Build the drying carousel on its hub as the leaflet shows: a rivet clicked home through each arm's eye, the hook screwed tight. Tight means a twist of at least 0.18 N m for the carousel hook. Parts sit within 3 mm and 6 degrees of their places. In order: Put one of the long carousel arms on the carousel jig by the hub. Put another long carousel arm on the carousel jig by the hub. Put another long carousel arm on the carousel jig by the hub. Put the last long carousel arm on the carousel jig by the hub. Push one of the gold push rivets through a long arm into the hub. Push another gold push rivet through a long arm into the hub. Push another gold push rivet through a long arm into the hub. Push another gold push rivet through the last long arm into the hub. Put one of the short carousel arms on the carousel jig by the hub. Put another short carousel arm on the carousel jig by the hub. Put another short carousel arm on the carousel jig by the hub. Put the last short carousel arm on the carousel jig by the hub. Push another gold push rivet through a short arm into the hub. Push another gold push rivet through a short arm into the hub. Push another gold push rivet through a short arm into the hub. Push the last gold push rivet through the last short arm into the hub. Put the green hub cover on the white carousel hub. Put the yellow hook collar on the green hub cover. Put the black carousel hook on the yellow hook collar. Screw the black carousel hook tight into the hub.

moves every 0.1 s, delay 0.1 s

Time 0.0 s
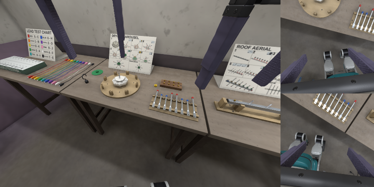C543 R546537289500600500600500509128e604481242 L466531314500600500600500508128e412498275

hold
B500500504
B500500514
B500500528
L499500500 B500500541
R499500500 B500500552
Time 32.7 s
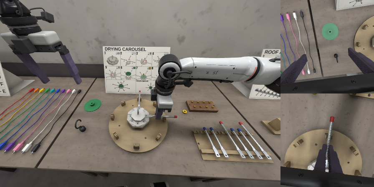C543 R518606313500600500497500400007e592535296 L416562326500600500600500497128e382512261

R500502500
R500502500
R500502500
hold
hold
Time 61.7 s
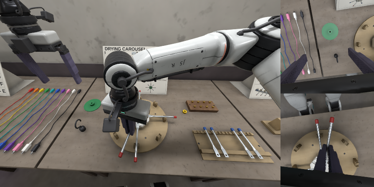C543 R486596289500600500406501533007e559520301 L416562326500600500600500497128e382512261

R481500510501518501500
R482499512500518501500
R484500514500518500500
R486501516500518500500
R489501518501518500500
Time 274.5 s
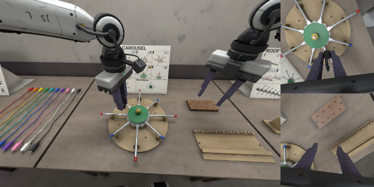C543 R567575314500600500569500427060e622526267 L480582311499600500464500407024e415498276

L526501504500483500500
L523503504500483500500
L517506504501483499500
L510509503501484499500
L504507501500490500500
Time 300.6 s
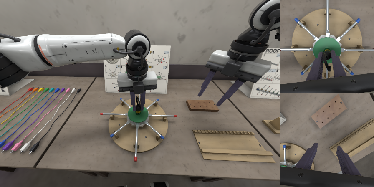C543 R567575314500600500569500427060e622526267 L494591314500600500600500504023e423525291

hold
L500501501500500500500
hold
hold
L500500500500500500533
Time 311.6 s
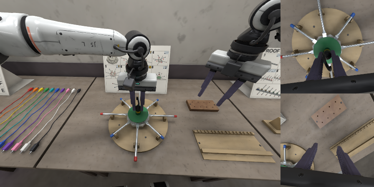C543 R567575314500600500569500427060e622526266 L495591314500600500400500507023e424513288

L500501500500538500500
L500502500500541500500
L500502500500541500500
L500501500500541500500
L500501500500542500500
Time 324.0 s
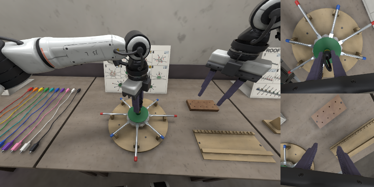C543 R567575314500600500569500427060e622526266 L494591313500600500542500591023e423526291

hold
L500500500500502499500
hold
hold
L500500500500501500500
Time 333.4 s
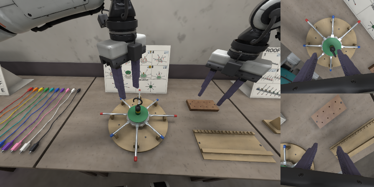C543 R567575314500600500569500427060e622526266 L484563311501600500560500580062e416512285

L458501490
L457501490
L458501489
L460500488
L463500489
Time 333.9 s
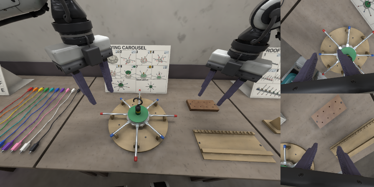C543 R567575314500600500569500427060e622526266 L461563305501600500560499580062e394515275

L466500491e475504479
L468500491
L470499491
L474499492e484501481
L480500494e488496481
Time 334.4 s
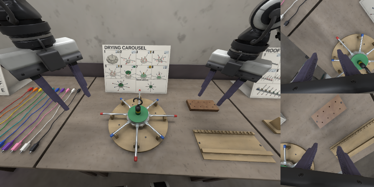C543 R567575314500600500569500427060e622526266 L444563300501600500560500580062e380519263

L489500497e494496489
hold
L500500500
hold
hold
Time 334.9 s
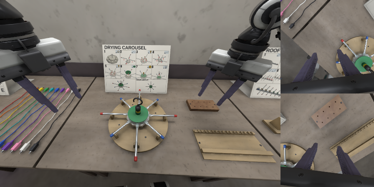C543 R567575314500600500569500427060e622526266 L437563297501600500560500580062e377517258

hold
hold
hold
hold
hold
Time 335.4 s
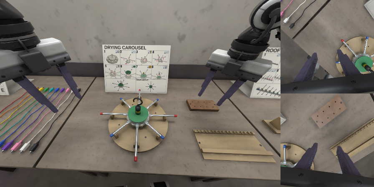C543 R567575314500600500569500427060e622526266 L437563297500600500560500580062e377517258

hold
hold
hold
hold
hold
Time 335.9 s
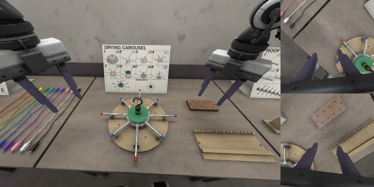C543 R567575314500600500569500427060e622526266 L437563297500600500560500580062e377517258

done
